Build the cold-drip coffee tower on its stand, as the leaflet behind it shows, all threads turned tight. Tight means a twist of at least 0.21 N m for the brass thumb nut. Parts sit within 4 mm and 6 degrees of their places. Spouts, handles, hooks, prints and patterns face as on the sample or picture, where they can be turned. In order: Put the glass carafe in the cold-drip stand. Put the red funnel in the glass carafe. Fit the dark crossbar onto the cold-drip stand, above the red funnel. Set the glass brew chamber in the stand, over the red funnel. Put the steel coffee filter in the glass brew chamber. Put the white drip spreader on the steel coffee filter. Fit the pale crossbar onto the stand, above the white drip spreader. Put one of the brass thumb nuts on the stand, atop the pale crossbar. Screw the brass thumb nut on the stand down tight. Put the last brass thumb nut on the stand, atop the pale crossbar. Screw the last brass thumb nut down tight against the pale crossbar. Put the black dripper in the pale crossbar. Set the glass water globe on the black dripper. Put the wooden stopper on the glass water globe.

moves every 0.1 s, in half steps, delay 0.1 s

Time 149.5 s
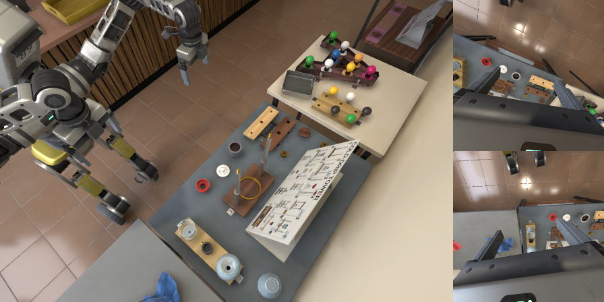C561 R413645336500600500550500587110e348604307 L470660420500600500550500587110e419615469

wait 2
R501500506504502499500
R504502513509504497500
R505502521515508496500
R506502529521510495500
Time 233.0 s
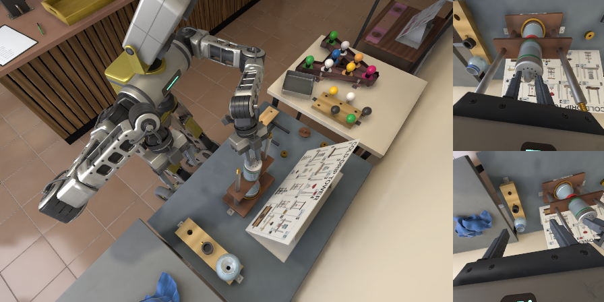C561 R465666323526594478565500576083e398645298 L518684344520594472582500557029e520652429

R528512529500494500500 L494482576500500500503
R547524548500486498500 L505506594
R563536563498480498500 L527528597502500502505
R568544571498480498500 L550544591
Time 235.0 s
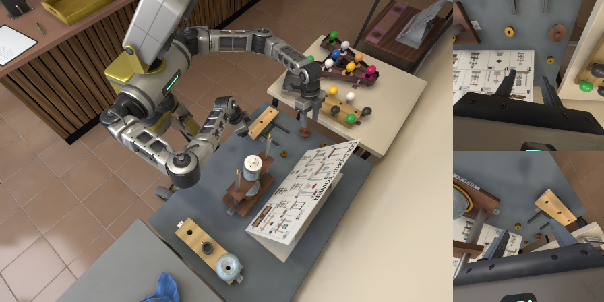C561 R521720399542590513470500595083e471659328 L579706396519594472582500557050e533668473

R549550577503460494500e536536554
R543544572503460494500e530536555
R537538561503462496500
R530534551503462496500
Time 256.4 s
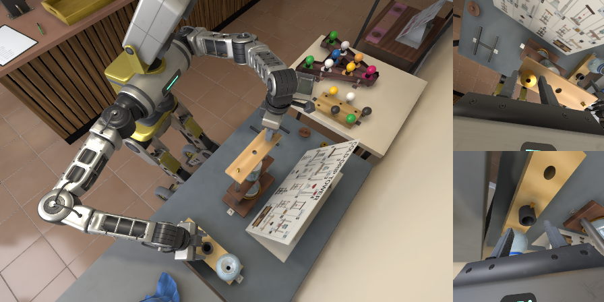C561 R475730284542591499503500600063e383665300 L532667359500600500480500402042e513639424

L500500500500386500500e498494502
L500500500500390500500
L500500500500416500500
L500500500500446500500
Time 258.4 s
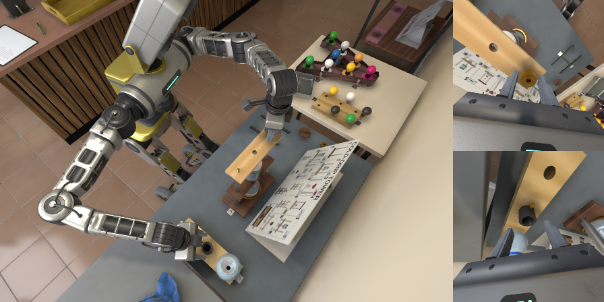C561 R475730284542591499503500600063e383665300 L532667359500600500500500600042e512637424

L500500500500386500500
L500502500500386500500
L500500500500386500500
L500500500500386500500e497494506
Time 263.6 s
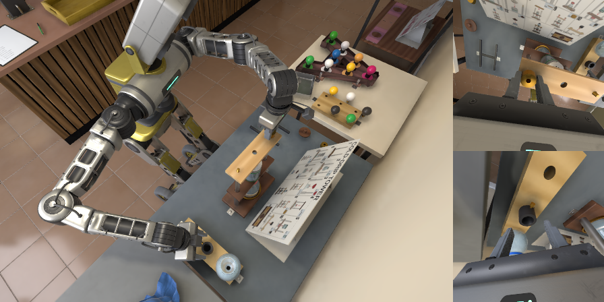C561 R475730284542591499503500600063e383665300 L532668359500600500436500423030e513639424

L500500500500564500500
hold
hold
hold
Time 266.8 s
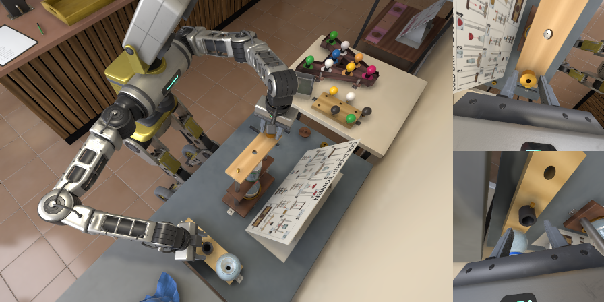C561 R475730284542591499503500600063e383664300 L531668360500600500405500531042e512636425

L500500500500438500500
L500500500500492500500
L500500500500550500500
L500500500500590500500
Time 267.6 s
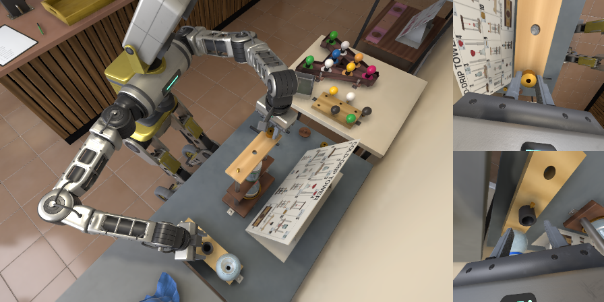C561 R475730284542591499503500600063e383664300 L531668360500600500438500578028e513637425

L500500500500610500500e500498502
L500500500500612500500
L500500500500612500500
L500500500500612500500
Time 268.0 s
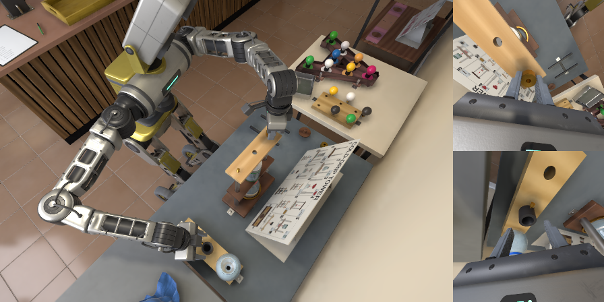C561 R475730284542591499503500600063e383665300 L531668360500600500514500599028e513637425

L500500500500612500500
L500500500500612500500e500498500
L500500500500610500500
L500500500500610500500
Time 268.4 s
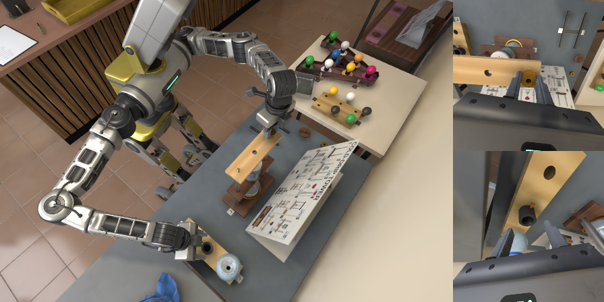C561 R475730284542591499503500600063e383665300 L532668360500600500587500549028e513638425

L500500500500612500500
L500500500500612500500
L500500500500612500500e500496500
L500500500500612500500
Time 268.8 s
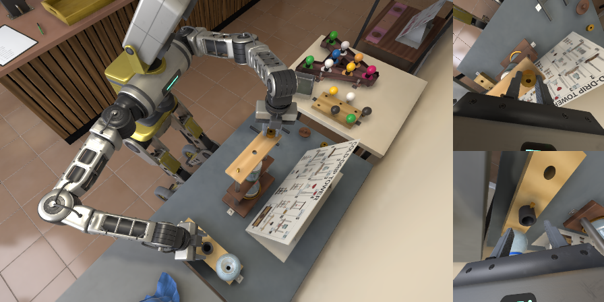C561 R475730284542591499503500600063e383665300 L532668360500600500598500480028e513639425

L500500500500612500500
L500500500500610500500
L500500500500610500500
L500500500500612500500e498496500
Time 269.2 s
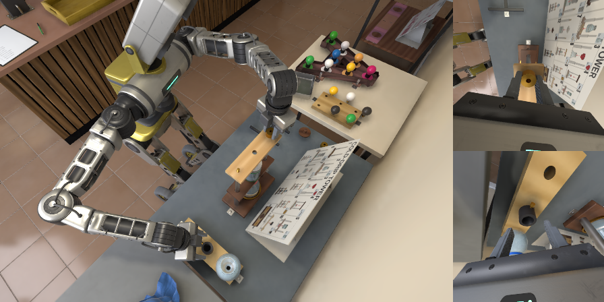C561 R475730284542591499503500600063e383665300 L532668360500600500544500410028e513639424

L500500500500612500500
L500500500500612500500
L500500500500612500500
L500500500500612500500
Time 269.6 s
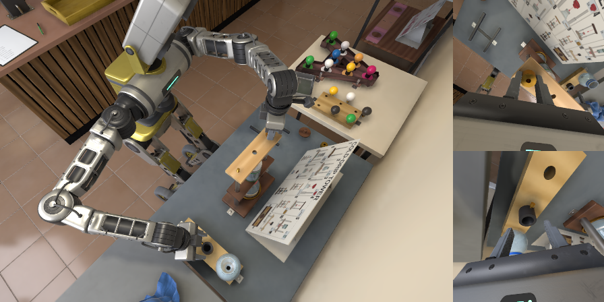C561 R475730284542591499503500600063e383665300 L532668360500600500474500403028e513639424

L500500500500610500500
L500500500500604500500e500496502
L500500500500566500500
L500500500500526500500
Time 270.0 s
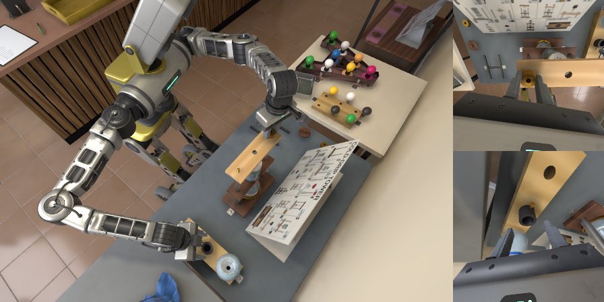C561 R475730284542591499503500600063e383665300 L532668360500600500415500448028e513639424

hold
hold
L500500500500462500514
L500500500500422500500
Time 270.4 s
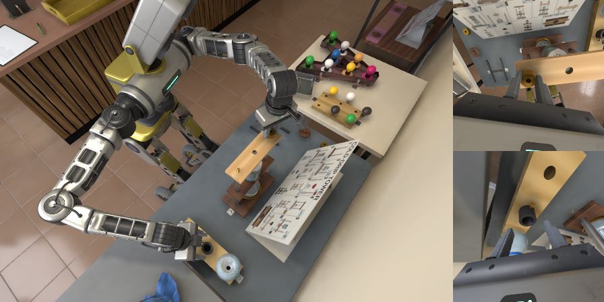C561 R475730284542591499503500600063e383665300 L532668360500600500413500450028e513639424

L500500500500400500500
L500500500500392500500
L500500500500388500500e500494502
L500500500500386500500
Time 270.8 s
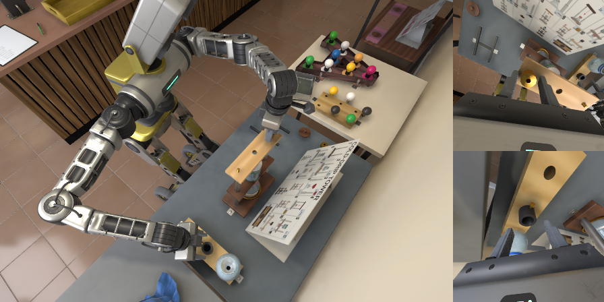C561 R475730284542591499503500600063e383665300 L531668359500600500480500402042e513639424

L500498500500386500500
L500500500500386500500
L500502500502386500500
L500502500502386500500e496496499
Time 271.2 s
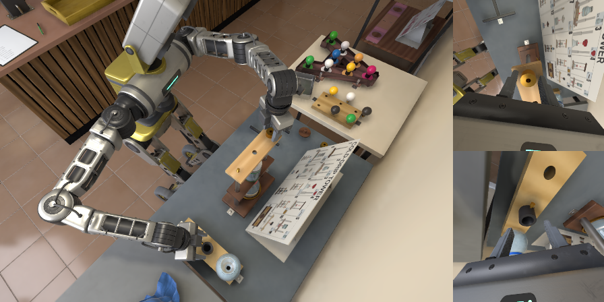C561 R475730284542591499503500600063e383665300 L532668359500600500559500419042e513639424

L500500500500386500500
L500498500500386500500
L500500500500386500500
L500500500500386500500e500496502
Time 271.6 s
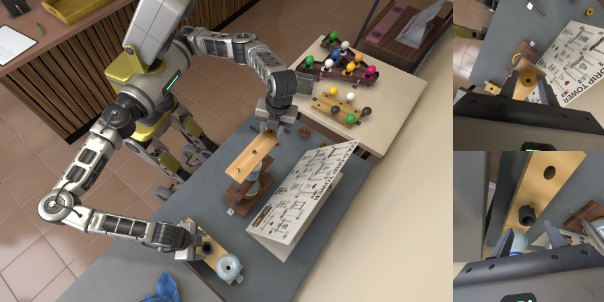C561 R475730284542591499503500600063e383665300 L532668359500600500599500490042e513639424

L500500502500386500500
L500500500500386500500
L500500500500386500500
L500500500500386500500e500494502
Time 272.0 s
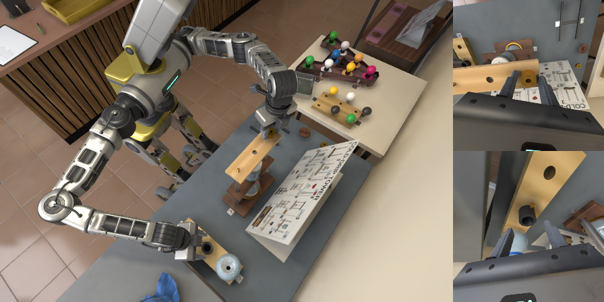C561 R475730284542591499503500600063e383665300 L532668359500600500574500567042e513638424

L500500500500386500500
L500500500500386500500
L500500500500386500500
L500500500500386500500
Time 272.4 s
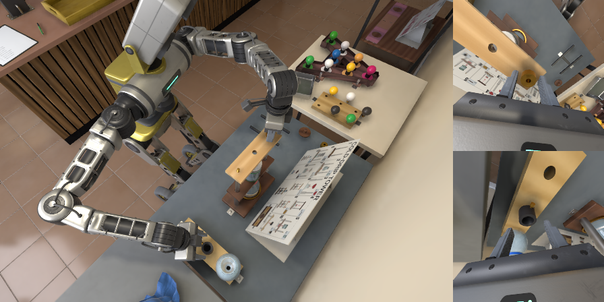C561 R475730284542591499503500600063e383664300 L532668360500600500500500600042e513638425

L500500500500386500500e499494504
L500500500500386500500
L500498500500386500500
L500500500500386500500
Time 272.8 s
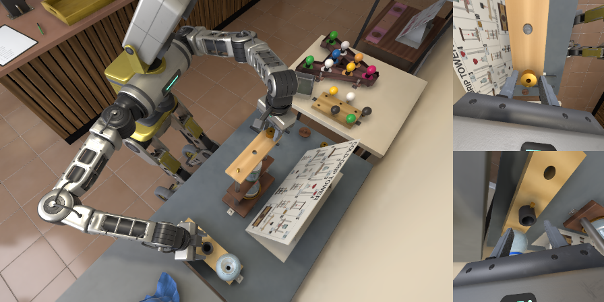C561 R475730284542591499503500600063e384664300 L532668360500600500426500567042e513637425

L500500500500386500500
L500500500500394500479e497494504
L500500500500438500500
L500500500500492500500
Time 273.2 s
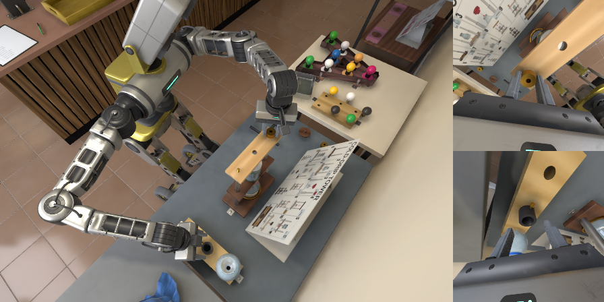C561 R475730284542591499503500600063e384665300 L532668360500600500400500507028e513637425

L500500500500550500500
L500500500500590500500
L500500500500608500500
L500500500500612500490
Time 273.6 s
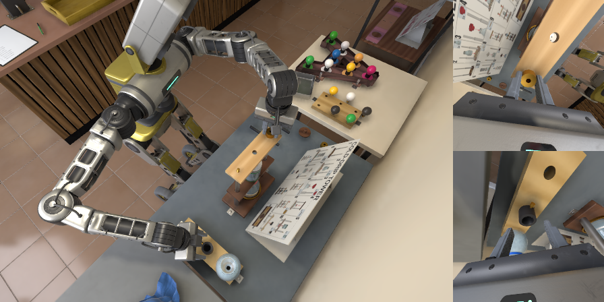C561 R475730284542591499503500600063e383665300 L532668360500600500412500547028e513637425

L500500500500612500500e500496502
L500500500500610500500
L500500500500610500500
L500500500500612500500
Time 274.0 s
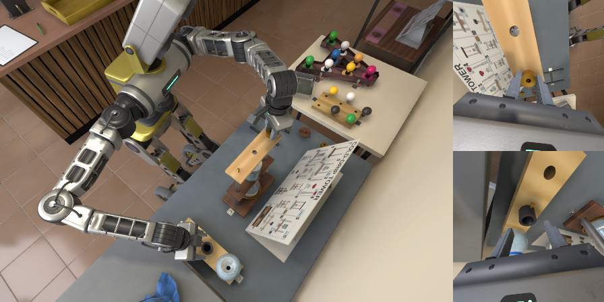C561 R475730284542591499503500600063e383665300 L532668360500600500483500599028e513637425

L500500500500612500500
L500500500500612500500
L500500500500612500500e500498502
L500500500500612500500
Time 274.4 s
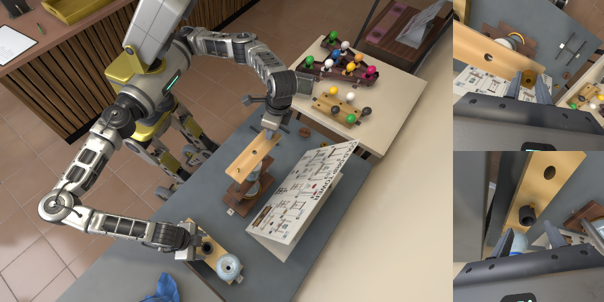C561 R475730284542591499503500600063e383665300 L532668360500600500561500579028e513638425

L500500500500610500500
L500500500500610500500
L500500500500612500500
L500500500500612500500e500498500
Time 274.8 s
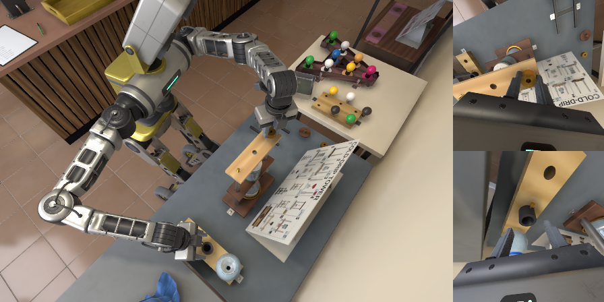C561 R475730284542591499503500600063e383665300 L532668360500600500599500510028e513639425

L500500500500612500500
L500500500500612500500
L500500500500610500500
L500500500500610500500
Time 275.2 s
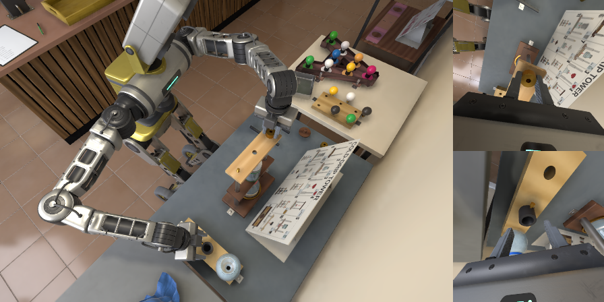C561 R475730284542591499503500600063e383665300 L532668360500600500582500443028e513639425

L500500500500612500500e500496500
L500500500500612500500
L500500500500612500500
L500500500500612500500
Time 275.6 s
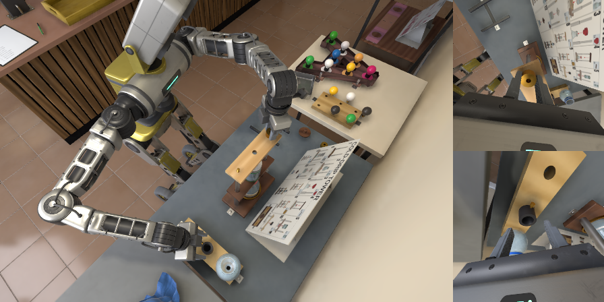C561 R475730284542591499503500600063e383665300 L532668360500600500515500401028e513639425

L500500500500610500500
L500500500500610500500e500496502
L500500500500612500500
L500500500500604500500
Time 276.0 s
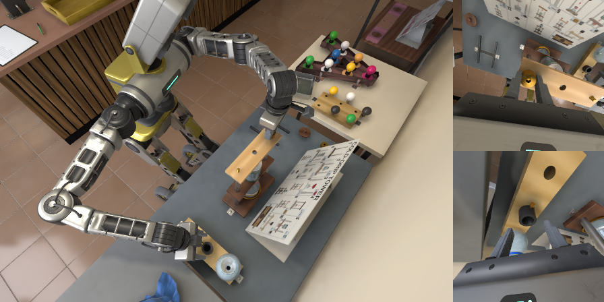C561 R475730284542591499503500600063e383664300 L532668360500600500430500428028e514639425

L500500500500566500500
L500500500500526500500
hold
hold
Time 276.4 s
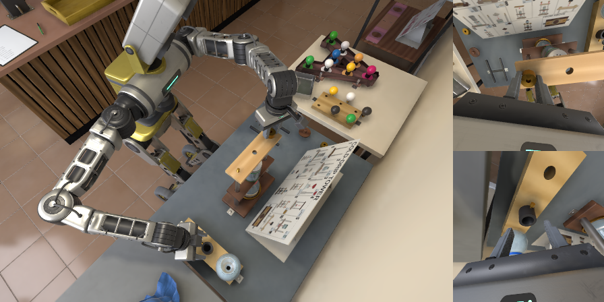C561 R475730284542591499503500600063e383664300 L532668360500600500412500452028e514639424

L500500500500462500514
L500500500500422500500
L500500500500400500500
L500500500500392500500e499494504
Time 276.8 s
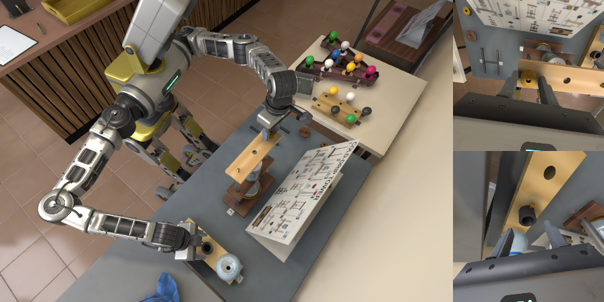C561 R475730284542591499503500600063e384664300 L532668360500600500443500418042e514640424

L500500500500388500500
L500498500500386500500
L500500500500386500500
L500502500502386500500
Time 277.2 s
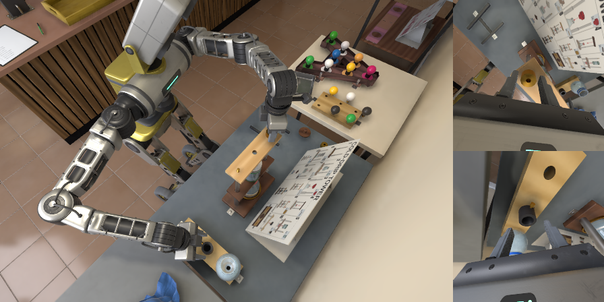C561 R475730284542591499503500600063e383665300 L532668359500600500522500402042e514639425

L500500500500386500500e498494500
L500500500500386500500
L500500502500386500500
L500500500500386500500
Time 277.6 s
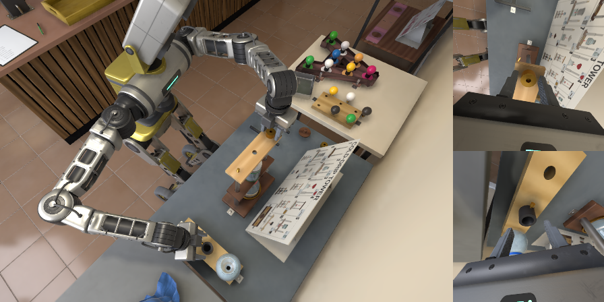C561 R475730284542591499503500600063e383665300 L532668360500600500581500442042e513639425

L500500500500386500500e500496502
L500500500500386500500
L500500500500386500500
L500500500500386500500
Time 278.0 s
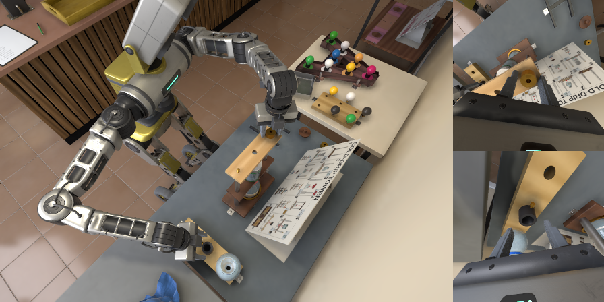C561 R475730284542591499503500600063e383665300 L532668360500600500595500531042e513638425

L500500500500386500500e500496502
L500500500500386500500
L500500500498386500500
L500500500498386500500
